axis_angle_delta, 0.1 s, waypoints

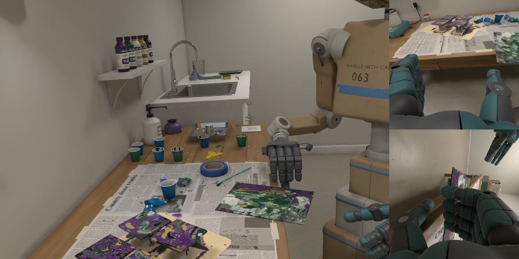R 421 -131 792, 61 65 -44, 31 31 90, 24, tips 0 -64 181, 43 -14 162, 14 -14 162, -14 -14 162, -43 -14 162. L 626 267 846, 68 -61 -42, -70 -71 -9, 156, tips 0 97 180, 43 -93 183, 14 -93 183, -14 -93 183, -43 -93 183. Camera 1302 610 1323, -54 -79 -28, -81 58 -9

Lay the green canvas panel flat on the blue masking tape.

right position: 0.0 0.0 0.1; rotation: 0.17 0.98 0.09 0.3; gripper: 2.5; thumb: 0.0 0.0 0.0; index: 0.0 0.0 0.0; middle: 0.0 0.0 0.0; ring: 0.0 0.0 0.0; little: 0.0 0.0 0.0
left position: 0.0 0.0 0.0; rotation: -0.06 -0.97 0.25 0.3
